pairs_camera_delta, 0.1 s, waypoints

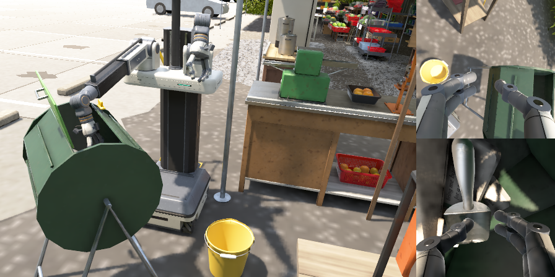R -519 60 1544, 24 93 29, 9 -32 94, 31, tips 0 -27 145, 12 21 146, -12 21 146. L -45 -259 1377, -8 99 -8, -74 -12 -66, 27, tips 0 23 146, 12 -22 146, -12 -22 146. Camera 1570, 6 -90 -42

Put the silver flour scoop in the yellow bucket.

R: position x=-1 y=+12 z=+6 rotation rx=+0.1 ry=-0.3 rz=+0.6 grip=-2 thumb thumb_x=+0 thumb_y=+2 thumb_z=+0 index index_x=+0 index_y=-1 index_z=+0 middle middle_x=+0 middle_y=-1 middle_z=+0 | L: position x=+0 y=+0 z=+0 grip=+1 thumb thumb_x=+0 thumb_y=+0 thumb_z=+0 index index_x=+0 index_y=+0 index_z=+0 middle middle_x=+0 middle_y=+0 middle_z=+0
